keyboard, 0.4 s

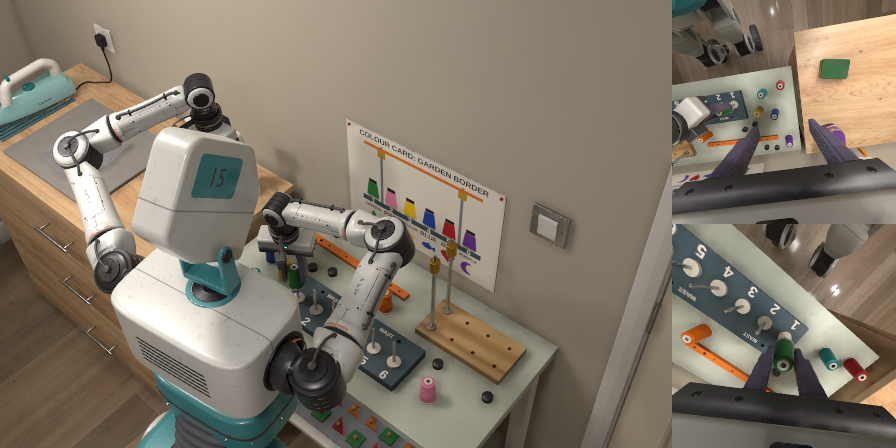R -183 1432 1269, 3 99 13, -98 0 20, 35. L -337 1229 1418, 6 100 6, -75 0 67, 90. Base. Camera 1554, -4 70 71, 100 6 0

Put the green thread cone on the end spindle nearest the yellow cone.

R> f45 x10
